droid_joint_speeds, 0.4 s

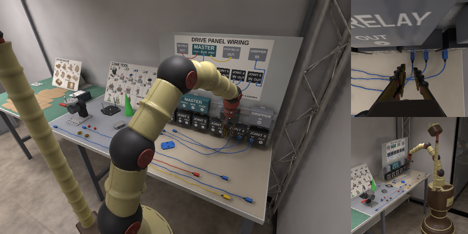R joints 0 21 18 83 4 46 -18, 718 11 105, 20 5 -98, 26 -97 0, 24. Torso joints 103. Base. Camera -60 -323 736, 62 58 -54, 67 -74 -3

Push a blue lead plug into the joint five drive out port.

[-0.22, -0.33, 0.13, 0.38, 0.10, -0.17, -0.53, 0.82, 0.000, 0.000, 0.000, 0.000]
